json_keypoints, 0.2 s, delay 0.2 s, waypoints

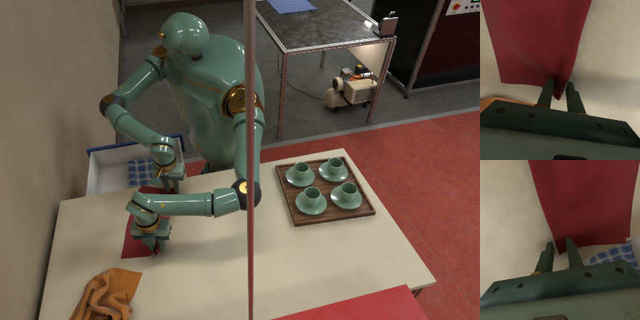R 370 126 828, 0 0 -100, 70 -72 0, 24. L 543 298 828, -1 0 -100, -71 70 1, 24. Base. Camera 727 931 1774, -47 -55 -69, -74 67 -2
{"right": {"points": [369.9, 125.6, 948.0, 354.6, 141.6, 827.9, 385.5, 109.7, 828.0]}, "left": {"points": [544.1, 297.6, 948.1, 527.2, 313.2, 828.2, 558.9, 282.0, 827.9]}, "base": [0.0, 0.0, 0.000]}

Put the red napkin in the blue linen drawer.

{"right": {"points": [352.5, 142.1, 948.0, 332.1, 162.1, 828.2, 370.9, 122.6, 827.8]}, "left": {"points": [526.3, 313.7, 948.1, 504.8, 333.8, 828.5, 544.3, 294.9, 827.7]}, "base": [0.2, 0.0, 0.000]}
